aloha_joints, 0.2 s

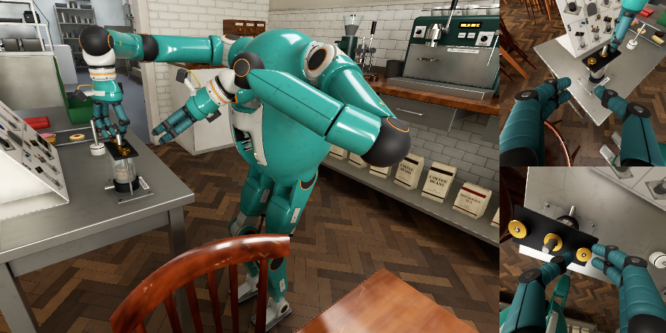R joints 95 34 -67 72 -90 96 -57, 530 -54 1001, -1 0 -100, 43 -90 0, 26, tips 0 -22 146, 12 21 147, -12 21 147. L joints 40 66 -18 133 -113 62 -68, 456 150 1054, 58 -55 -60, -68 -73 2, 34, tips 0 26 146, 12 -25 147, -12 -25 147. Torso joints 482. Base. Camera 672 770 1268, -54 -72 -43, -81 59 3
[0.695, 1.155, -0.313, 2.316, -1.964, 1.080, -1.195, 0.27, 0.000, 0.026, 0.146, 0.012, -0.025, 0.147, -0.012, -0.025, 0.147, 1.651, 0.593, -1.166, 1.264, -1.576, 1.677, -1.003, 0.20, 0.000, -0.022, 0.146, 0.012, 0.021, 0.147, -0.012, 0.021, 0.147, 0.482, 0.000, 0.000, 0.000]

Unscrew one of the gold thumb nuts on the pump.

[0.695, 1.156, -0.312, 2.317, -1.964, 1.080, -1.194, 0.27, 0.000, 0.026, 0.146, 0.012, -0.025, 0.147, -0.012, -0.025, 0.147, 1.652, 0.593, -1.165, 1.260, -1.574, 1.674, -0.483, 0.21, 0.000, -0.022, 0.146, 0.012, 0.021, 0.147, -0.012, 0.021, 0.147, 0.482, 0.000, 0.000, 0.000]
